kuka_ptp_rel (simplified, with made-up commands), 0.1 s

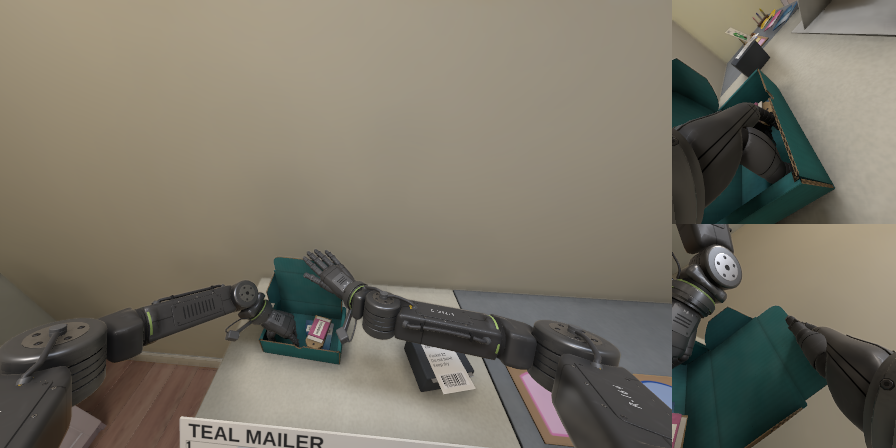R joints 54 41 -78 115 -8 -42 61, 551 -21 989, 61 22 -76, 57 55 61, 26, tips 47 87 62, 22 123 78, 4 129 86, -15 122 82, -33 103 71. L joints 70 33 -102 73 123 -50 -84, 496 100 815, -1 -2 -100, 22 97 -2, 31, tips 16 -11 104, 18 -73 107, 5 -37 62, -8 -34 55, -18 -33 50. Torso joints 762. Base. Camera 140 -9 1452, 83 -8 -55, -10 -100 0

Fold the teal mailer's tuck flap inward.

R: PTP_REL {A1 -0.71, A2 -0.03, A3 -0.78, A4 1.41, A5 -1.84, A6 -1.51, A7 0.59}
R: GRIP(24.6)
L: PTP_REL {A1 0.06, A2 0.02, A3 0.00, A4 0.04, A5 0.01, A6 -0.04, A7 0.05}
L: GRIP(30.8)
